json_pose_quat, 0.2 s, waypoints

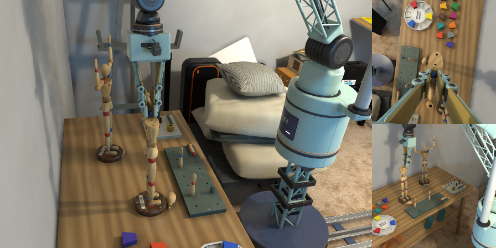R 816 197 385, -1 12 -99, 100 -1 -2, 17. Camera 1000 1130 889, -27 -82 -50, -96 28 7
{"arm": {"position": [0.816, 0.197, 0.385], "rotation": [0.047, -0.711, -0.701, -0.036], "gripper": 0.017}}

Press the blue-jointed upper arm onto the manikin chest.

{"arm": {"position": [0.816, 0.197, 0.376], "gripper": 0.000}}
